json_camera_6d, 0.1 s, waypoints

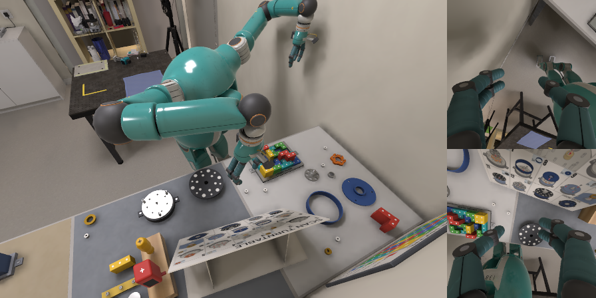R 69 69 609, 1 65 76, -78 48 -39, 57, tips 0 -37 145, 12 36 146, -12 36 146. L 362 -451 1029, 1 65 76, -59 62 -51, 56, tips 0 37 146, 12 -36 146, -12 -36 147. Base. Camera 787, -2 -64 -76
{"right": {"position": [0.069, 0.069, 0.609], "rotation": [0.619, 0.592, -0.515, -0.785, 0.479, -0.394], "gripper": 0.057, "thumb": [0.000, -0.037, 0.145], "index": [0.012, 0.036, 0.146], "middle": [-0.012, 0.036, 0.146]}, "left": {"position": [0.362, -0.451, 1.029], "rotation": [0.804, 0.446, -0.392, -0.594, 0.620, -0.512], "gripper": 0.056, "thumb": [0.000, 0.037, 0.146], "index": [0.012, -0.036, 0.146], "middle": [-0.012, -0.036, 0.147]}, "base": [0.000, 0.000, 0.000]}

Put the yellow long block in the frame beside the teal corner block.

{"right": {"position": [0.044, 0.086, 0.596], "rotation": [0.526, 0.643, -0.557, -0.850, 0.409, -0.331], "gripper": 0.056, "thumb": [0.000, -0.037, 0.145], "index": [0.012, 0.037, 0.146], "middle": [-0.012, 0.037, 0.146]}, "left": {"position": [0.363, -0.450, 1.029], "rotation": [0.804, 0.447, -0.393, -0.595, 0.622, -0.510], "gripper": 0.057, "thumb": [0.000, 0.038, 0.146], "index": [0.012, -0.037, 0.146], "middle": [-0.012, -0.036, 0.147]}, "base": [0.000, 0.000, 0.000]}
